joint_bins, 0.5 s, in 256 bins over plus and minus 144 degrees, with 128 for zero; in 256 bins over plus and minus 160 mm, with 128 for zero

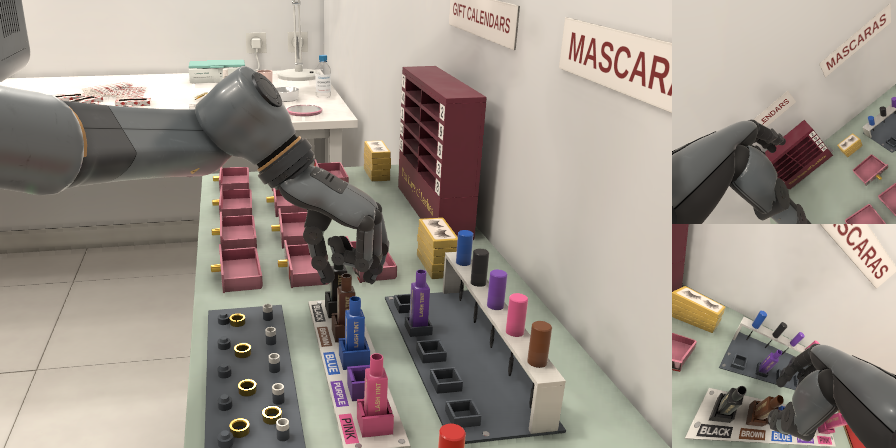R joints 34 67 -63 121 19 -73 93, 542 -225 87, 3 -1 -100, 94 -34 3, 18, tips 17 22 123, 26 70 125, 6 44 74, -13 41 66. L joints 67 61 -41 126 63 -98 70, 544 113 392, 0 0 -100, -100 0 0, 96, tips 17 13 122, 29 -106 123, 6 -107 125, -18 -107 121. Torso joints 713. Base. Camera 442 -925 448, 11 91 -39, 99 -12 0

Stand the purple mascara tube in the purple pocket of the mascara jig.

137 131 134 131 143 123 121 49 128 128 128 128 128 128 128 128 128 128 128 128 128 128 128 128 128 128 128 255 128 128 128 128 128 128 128 128 128 128 128 128 128 128 128 128
